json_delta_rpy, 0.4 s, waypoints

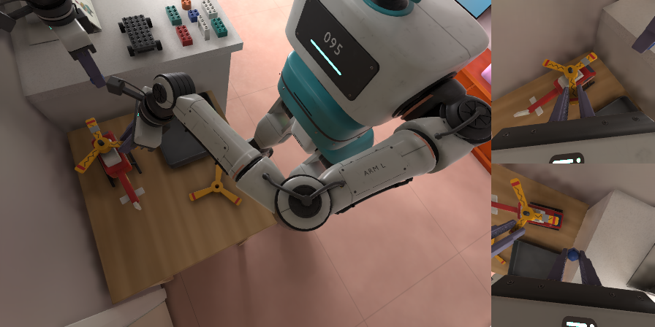R 566 -313 191, -1 0 -100, 15 -99 0, 30. L 574 -138 132, 51 -26 -82, -45 -89 0, 20. Base. Camera 523 232 721, -30 -28 -91, -85 50 13

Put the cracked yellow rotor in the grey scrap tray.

{"right": {"position": {"x": 0.0, "y": 0.1, "z": 0.1}, "grip": 0.00}, "left": {"position": {"x": -1.1, "y": 0.3, "z": 48.1}, "rotation": {"roll": 0.0, "pitch": 0.2, "yaw": -0.5}, "grip": 0.00}, "base": {"forward": -0.1, "left": 0.0, "turn_left": 0.0}}
